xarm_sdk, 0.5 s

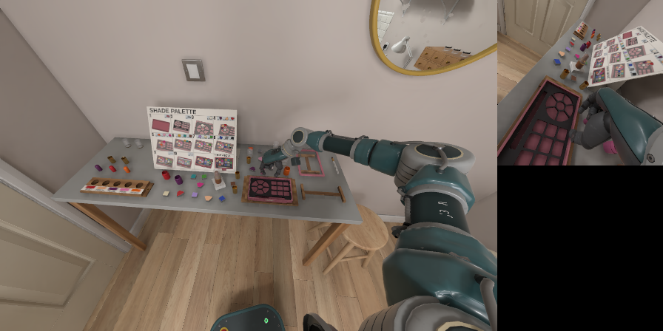R 583 -218 74, -3 -1 -100, 45 89 -2, 22, tips 15 21 124, 15 72 125, 6 43 73, -10 40 66, -21 39 59. Base. Camera 132 -22 628, 68 -15 -72, -22 -98 0
arm.set_servo_cartesian([582.5, -217.7, 73.5, -178.8, -1.4, 153.3])
arm.set_gripper_position(192)
arm.move_thumb(15.4, 20.9, 124.3)
arm.move_index(15.2, 72.1, 125.1)
arm.move_middle(6.0, 43.0, 73.3)
arm.move_ring(-9.6, 40.0, 65.8)
arm.move_little(-21.3, 39.0, 59.1)
base.move(0.0, 0.0, 0.0)

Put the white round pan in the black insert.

arm.set_servo_cartesian([629.5, -239.5, 71.3, -179.3, -0.8, 112.6])
arm.set_gripper_position(115)
arm.move_thumb(15.2, 28.3, 123.8)
arm.move_index(15.4, 65.0, 124.5)
arm.move_middle(6.0, 43.5, 70.6)
arm.move_ring(-9.8, 40.0, 63.3)
arm.move_little(-21.5, 40.0, 56.9)
